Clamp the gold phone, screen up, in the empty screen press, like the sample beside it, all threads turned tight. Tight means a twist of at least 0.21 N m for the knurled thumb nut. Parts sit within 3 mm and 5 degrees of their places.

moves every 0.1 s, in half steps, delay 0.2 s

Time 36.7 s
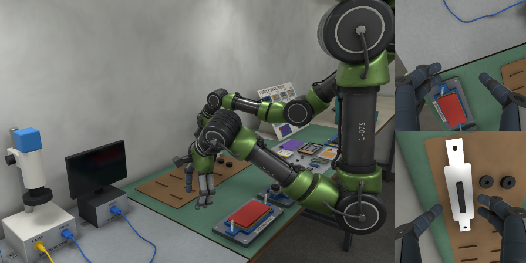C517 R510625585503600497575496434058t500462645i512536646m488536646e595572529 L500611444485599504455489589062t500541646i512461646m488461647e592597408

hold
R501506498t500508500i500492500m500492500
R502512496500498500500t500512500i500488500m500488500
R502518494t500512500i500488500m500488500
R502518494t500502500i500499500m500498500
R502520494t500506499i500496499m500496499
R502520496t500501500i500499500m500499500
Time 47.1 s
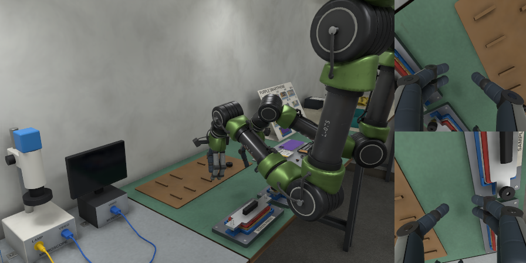C517 R552621521502600496565495425038t500472645i512527647m488527647e641597496 L516619502492600500473498596037t500528645i512473647m488473647e571597420

R526502635503512499500 L536516626498514495500
R526502635503510499500 L534516625500514496500
R526502635502510501500 L534516625500512496500
R526500635502512501500 L536516626500512496500
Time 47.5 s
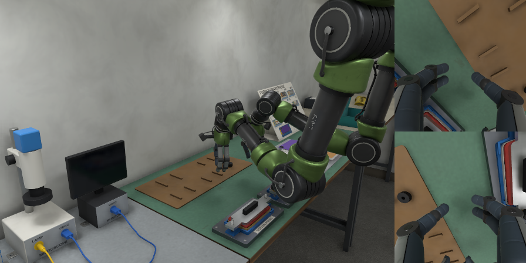C517 R556621542502600496561495421038t500472645i512527647m488527647e639597500 L521622522494600499480500598037t500528645i512473647m488473647e566593435

R526502630502512501500 L536514626500512496500
R524500623503510499500 L534514625500512496500
R520500602503508499500 L534514621500512496500
R516500576501506498500 L531514613500512496500
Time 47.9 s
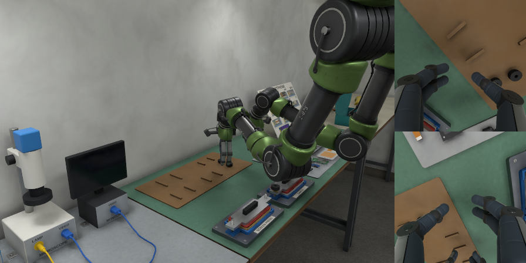C517 R560622568502600496554496416038t500472645i512527647m488527647e634595507 L528625547497600497488502599037t500528645i512473647m488473647e562587452

R511500541 L527510591499510497500
R506498518502502501500 L520506567501508498500
L511502537
hold
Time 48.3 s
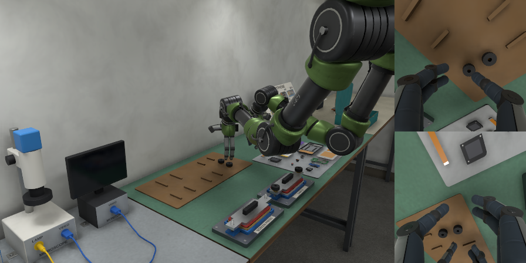C517 R563622582502600496551495414038t500472645i512527647m488527647e631593513 L532628565499600496494504600037t500528645i512473647m488473647e560575469

hold
hold
R499498497
hold
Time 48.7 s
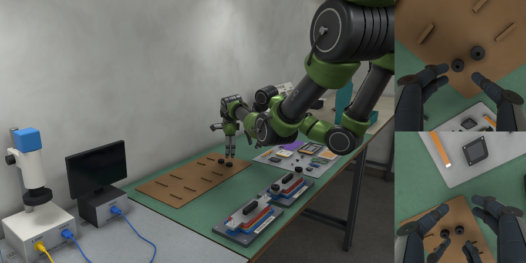C517 R564622584502600497551496414038t500472645i512527647m488527647e631593513 L534628572500600496497504600037t500528645i512473647m488473647e560571473

hold
hold
R500498496 L500498496
R498498495
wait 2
